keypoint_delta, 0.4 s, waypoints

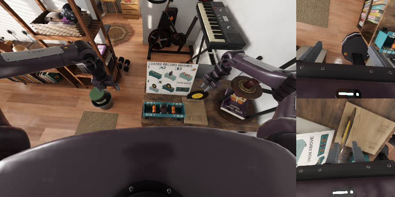R 431 640 413, 0 100 0, 35 0 -94, 30. L -255 554 344, 0 100 0, 100 0 5, 110. Base. Camera 1607, 0 89 45, 100 0 0

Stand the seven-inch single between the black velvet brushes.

R500524499521500505481500499 L500500500 B500500500
